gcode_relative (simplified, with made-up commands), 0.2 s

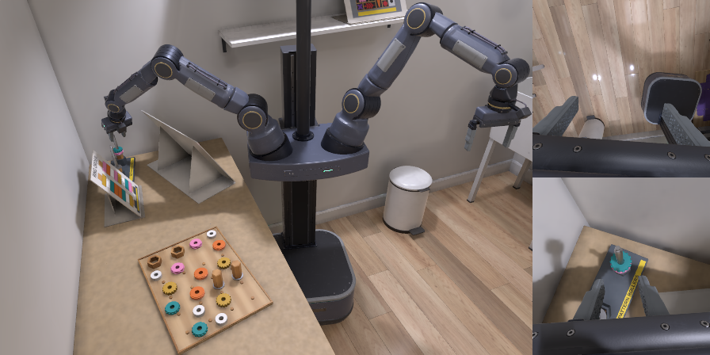R -152 -785 982, -40 -31 -86, -62 79 0, 44. L 387 497 1120, 0 0 -100, 0 -100 0, 110. Base. Camera 1331 -228 1730, -82 4 -57, 8 100 -5

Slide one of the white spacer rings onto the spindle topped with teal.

T1 G91 G1 X33.1 Y27.4 Z18.9
